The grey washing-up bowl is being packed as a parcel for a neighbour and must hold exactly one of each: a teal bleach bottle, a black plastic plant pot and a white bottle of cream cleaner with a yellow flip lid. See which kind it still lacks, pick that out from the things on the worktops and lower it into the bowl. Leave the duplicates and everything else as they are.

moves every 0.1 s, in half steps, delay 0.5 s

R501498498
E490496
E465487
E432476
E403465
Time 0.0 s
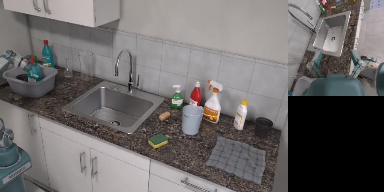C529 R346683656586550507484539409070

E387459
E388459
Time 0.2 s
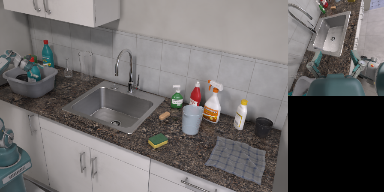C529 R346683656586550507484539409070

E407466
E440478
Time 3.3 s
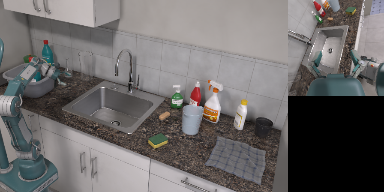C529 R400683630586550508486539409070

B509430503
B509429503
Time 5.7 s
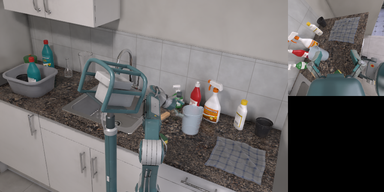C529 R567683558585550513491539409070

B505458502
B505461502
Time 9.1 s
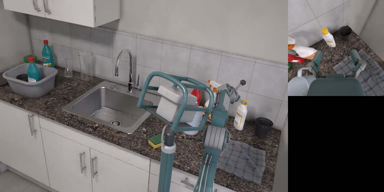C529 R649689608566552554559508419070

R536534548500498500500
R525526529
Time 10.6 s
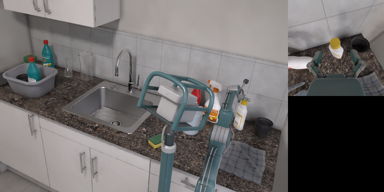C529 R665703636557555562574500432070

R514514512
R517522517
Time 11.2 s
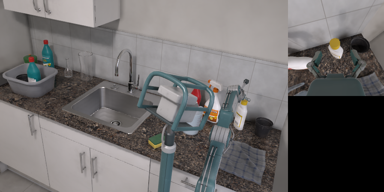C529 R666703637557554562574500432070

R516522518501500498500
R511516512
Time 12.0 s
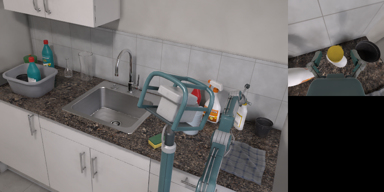C529 R674715647558552563574500432070

R498496496500500500460
R498496496500500500460
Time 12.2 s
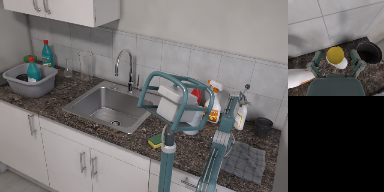C529 R675716648557551564574500433070

R500498497500500500461
hold
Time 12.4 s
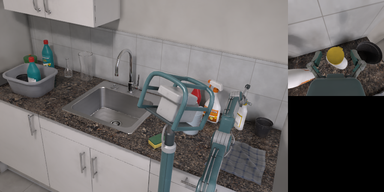C529 R675716648557551564574500433069

hold
hold
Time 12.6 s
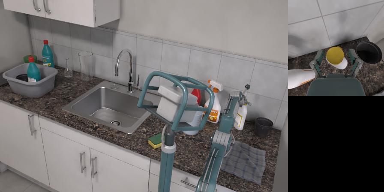C529 R675716647558552563574500432046

R501490496
R499480494
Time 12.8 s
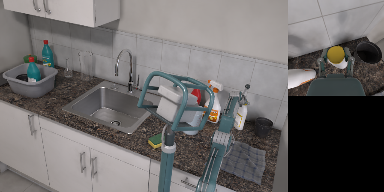C529 R675716647558552563574500432038

R494466485
R489460473
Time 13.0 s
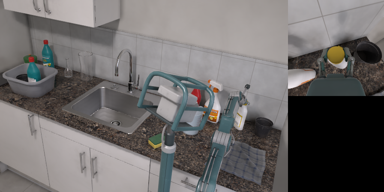C529 R675716647558552563574500432038

R481450458
R474446447
R469438435
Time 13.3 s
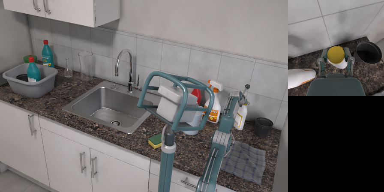C529 R675716647558552563574500432038

R467438423
R467438415
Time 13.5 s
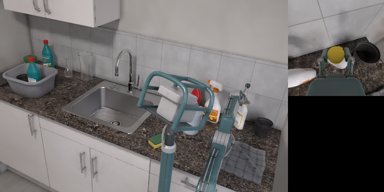C529 R674713647558552563574500432038

R468444413
R471448410500504500500
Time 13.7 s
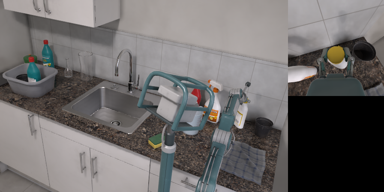C529 R672709643558552563574500432038

R472454409500508500500
R473456407500508500500
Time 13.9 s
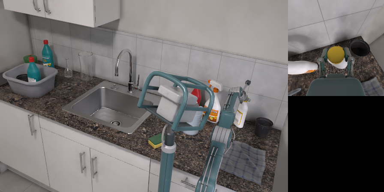C529 R668701634558551563574500432038

R473458407500508500500
R476460404500508500500
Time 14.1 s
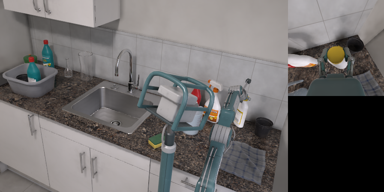C529 R664695625558551563574500433038

R476462404502508501500
R476462404500508500500
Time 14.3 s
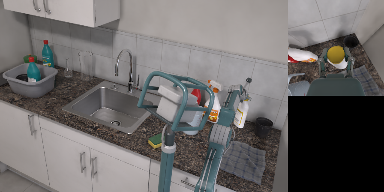C529 R661690615559551562572500431038

R474462406500506500500
R476464410499506502500
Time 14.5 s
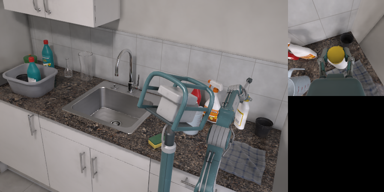C529 R658686605561551561571500429038

R478466414499506502500
R482470428500506500500
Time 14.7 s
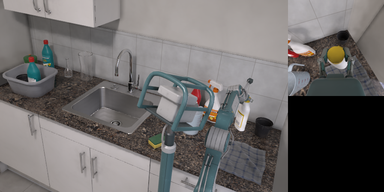C529 R655682595563551559568500427038

R486474442
R491482461500504500500
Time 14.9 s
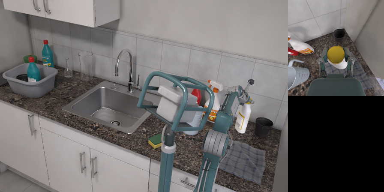C529 R652679584564551557566500425038

R494488476
R496492489
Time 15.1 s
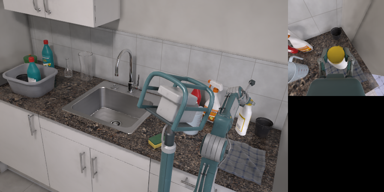C529 R650675575565552556565500424038

R499494494
hold
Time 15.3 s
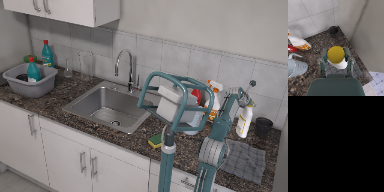C529 R648673567566551554563500423038

hold
hold
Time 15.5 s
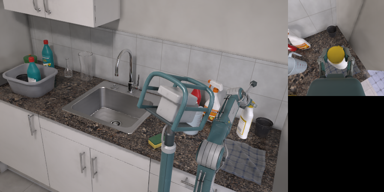C529 R647672564567552553562500422038

hold
hold
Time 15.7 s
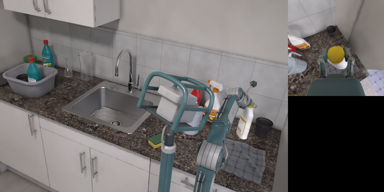C529 R647671563567551553562500422038

R501496498
hold
R500496497
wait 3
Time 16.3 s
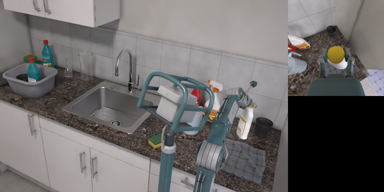C529 R647671563567551553562500422038

B500503500
B500508500
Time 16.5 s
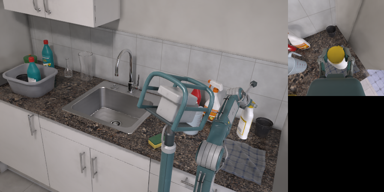C529 R647671563567551553562500422038

B500512500
B499516500
B499520500
B499524500
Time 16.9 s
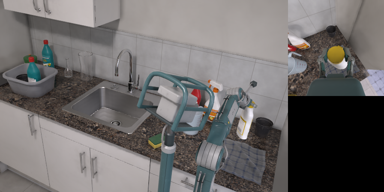C529 R647671563567551553562500422038

B499527500
B499530499
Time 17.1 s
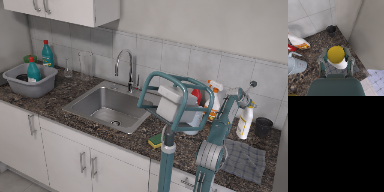C529 R646671564567552554562500422038

B499533499
B499537500
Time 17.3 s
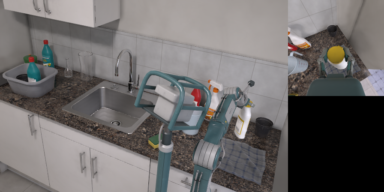C529 R642671565567552554562500422038

B499541500
B498544500
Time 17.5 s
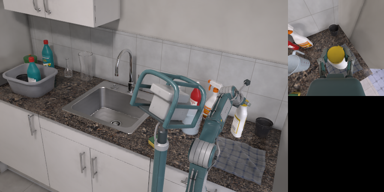C529 R637671568567552554562500422038

B498547500
B498550500
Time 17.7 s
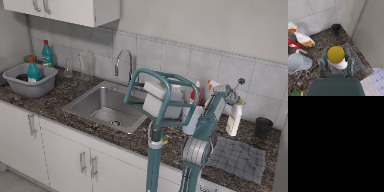C529 R631671571567552553562500422038

B499553499
B498555499
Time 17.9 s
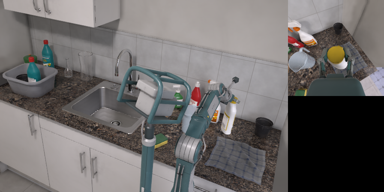C529 R623671575567552553562500422038

B498558500
B498561500
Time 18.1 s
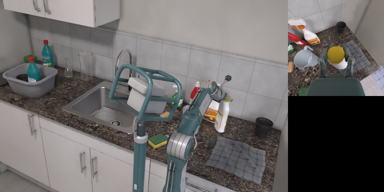C529 R614671579567552553562500422038

B498563499
B497565499
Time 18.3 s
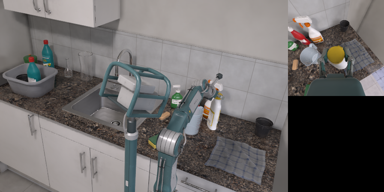C529 R607671583567552553562500422038

B497567500
B498568500
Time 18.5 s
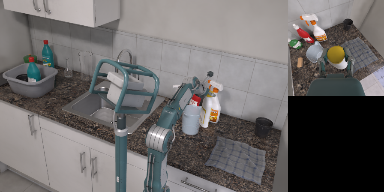C529 R593671590567552553562500422038

B498570500
B498571499
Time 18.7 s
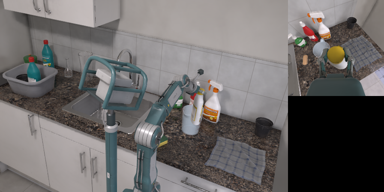C529 R581671596567552553562500422038

B497573499
B497574499
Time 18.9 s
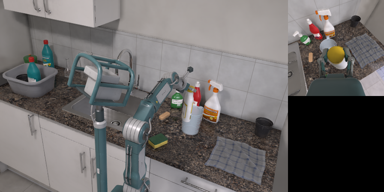C529 R568671602567552553562500422038

B498575500
B498574500
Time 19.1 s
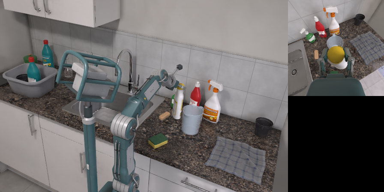C529 R554671609567552553562500422038

B498574500
B497575499
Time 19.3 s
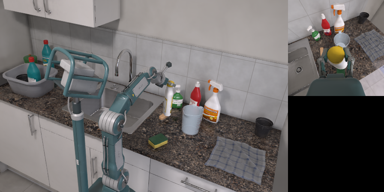C529 R544671614567552553562500421038

B497574499
B497574499
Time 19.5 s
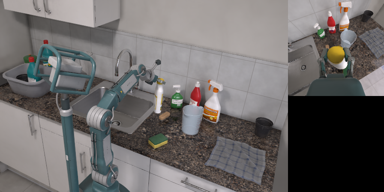C529 R525671623567552553562500421038

B498573500
B498573500
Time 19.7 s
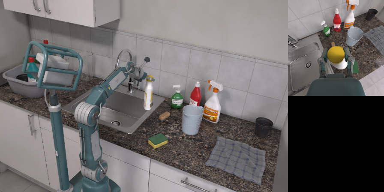C529 R511671631567552553562500421038

B497572500
B497571499
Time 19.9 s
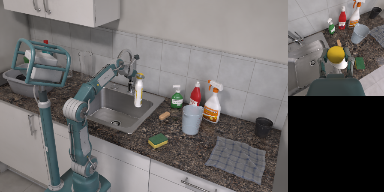C529 R496671638567552553562500421038

B498570499
B498568499
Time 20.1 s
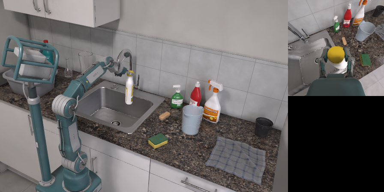C529 R485671644568551553562500421038

B498566500
B498564500
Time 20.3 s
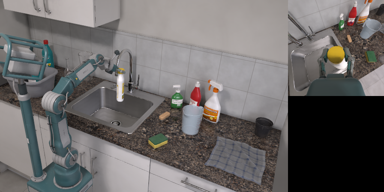C529 R467671653568551553562500421038

B498562500
B498560499
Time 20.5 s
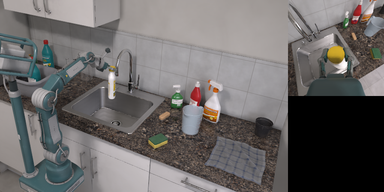C529 R453671660568551553562500421038

B498558499
B498555500
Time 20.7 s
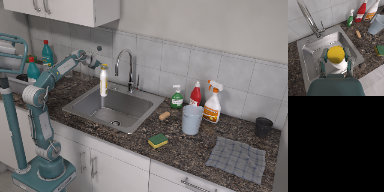C529 R439671667568551553561500421038

B498552500
B498549500
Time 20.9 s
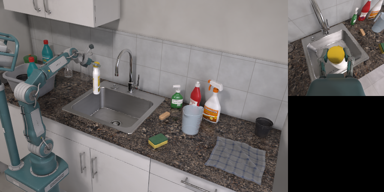C529 R427671673568551553561500421038

B498547500
B498544500
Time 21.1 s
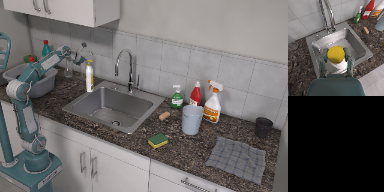C529 R415671679568551553561500421038

B499540499
B499537499
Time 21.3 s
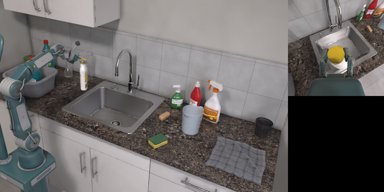C529 R404671685568551553561500421038

B499533500
B499530500
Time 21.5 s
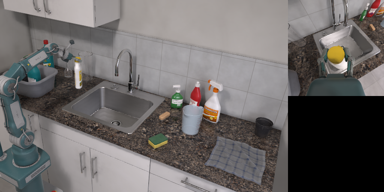C529 R395671690568551553561500421038

B499526500
B499522500
